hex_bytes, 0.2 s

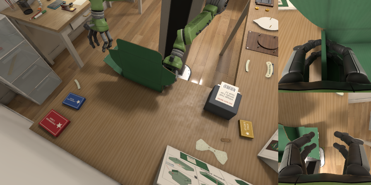R -242 528 627, -15 95 -27, -87 0 49, 51, tips 19 -33 147, 18 33 146, -18 33 146, -18 -33 146. L 91 623 430, -42 59 -69, -86 0 52, 3, tips 18 7 145, 18 -13 144, -18 -11 145, -18 8 143. Base. Camera 1463, -5 85 52, 100 6 0

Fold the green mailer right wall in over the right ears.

7F182D8548667D682098A800800800800800800800800800800800800800800800800800800FFF800800800800800800800800800800800800800800800
